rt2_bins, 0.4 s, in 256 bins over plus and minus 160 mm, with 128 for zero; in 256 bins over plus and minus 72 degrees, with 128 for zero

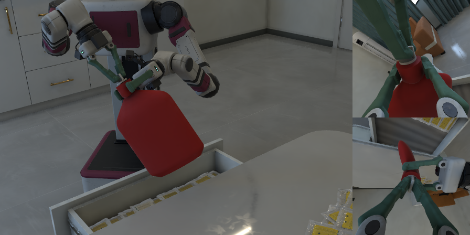R 547 131 775, 14 56 -82, -76 60 27, 4. L 559 155 739, 92 -38 -10, -37 -74 -57, 42. Camera 1640 479 1151, -90 -16 -41, -15 99 -5

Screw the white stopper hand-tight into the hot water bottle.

0 128 128 128 128 128 128 153 128 128 128 128 128 128 172
